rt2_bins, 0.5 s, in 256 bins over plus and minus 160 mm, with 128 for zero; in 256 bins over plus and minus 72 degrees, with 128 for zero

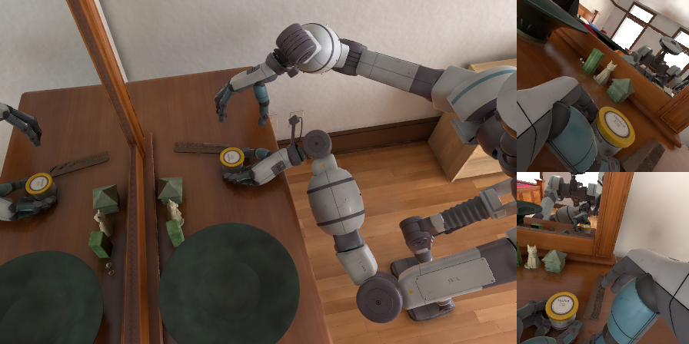R 797 -302 121, 19 33 -92, 95 -29 10, 92, tips 21 2 153, 30 115 155, 6 114 154. L 840 -217 14, 73 -54 -42, -59 -81 2, 42, tips 22 -14 153, 22 -98 155, 9 -54 93. Camera 900 470 983, -11 -55 -83, -98 19 0

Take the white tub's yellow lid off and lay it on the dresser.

0 156 178 135 103 144 109 58 128 128 128 128 128 128 128 128 128 128 129 128 128 128 128 186 128 119 127 129 137 127 128 128 127
